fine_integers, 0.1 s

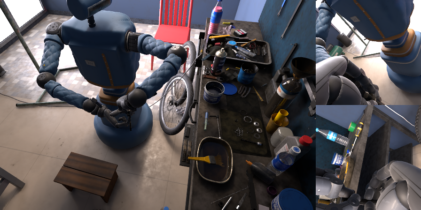R 504 311 85, -42 90 4, 81 40 -44, 0, tips 17 36 107, 24 52 109, 6 45 63, -14 43 56. L 505 307 125, 1 0 -100, 57 82 0, 8, tips 17 -34 123, 25 -60 124, 6 -57 123, -13 -40 62. Camera 1057 563 876, -63 -13 -76, -20 98 0
50413,31104,8504,-11099,-10961,-5390,0,1655,3633,10749,2441,5224,10857,560,4496,6336,-1358,4305,5640,50489,30728,12522,9326,29933,19,807,1676,-3386,12278,2466,-5975,12438,560,-5710,12347,-1323,-4047,6172

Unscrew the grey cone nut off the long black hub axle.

50428,31093,8509,-11107,-10945,-5383,0,2261,5026,10243,2343,3255,8961,560,4505,6338,-1349,4314,5643,50407,30800,12559,2083,31296,24,0,1776,-4286,12078,2466,-5475,12338,560,-5409,12247,-1323,-4046,5872
